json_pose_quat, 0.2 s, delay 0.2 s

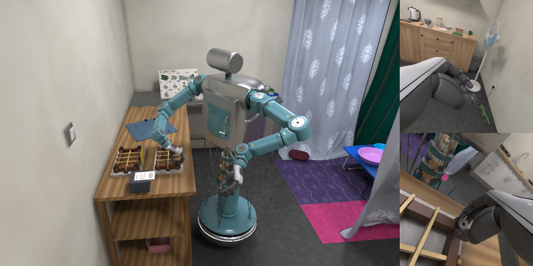R 389 -88 64, 0 0 -100, -64 77 0, 20, tips 15 28 124, 24 64 126, 7 63 126. L 505 423 222, 78 -25 -57, -31 -95 0, 13, tips 15 -33 124, 21 -61 125, 4 -61 125. Base. Camera 1194 1092 1020, -57 -68 -47, -76 65 -1
{"right": {"position": [0.389, -0.088, 0.064], "rotation": [0.000, 0.338, -0.941, 0.000], "gripper": 0.020, "thumb": [0.015, 0.028, 0.124], "index": [0.024, 0.064, 0.126], "middle": [0.007, 0.063, 0.126]}, "left": {"position": [0.505, 0.423, 0.222], "rotation": [0.074, 0.875, -0.137, 0.457], "gripper": 0.013, "thumb": [0.015, -0.033, 0.124], "index": [0.021, -0.061, 0.125], "middle": [0.004, -0.061, 0.125]}, "base": [0.000, 0.000, 0.000]}

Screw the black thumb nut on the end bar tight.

{"right": {"position": [0.389, -0.089, 0.064], "rotation": [0.001, 0.041, -0.999, 0.001], "gripper": 0.003, "thumb": [0.016, 0.046, 0.120], "index": [0.023, 0.054, 0.123], "middle": [0.005, 0.055, 0.122]}, "left": {"middle": [0.004, -0.060, 0.125]}}
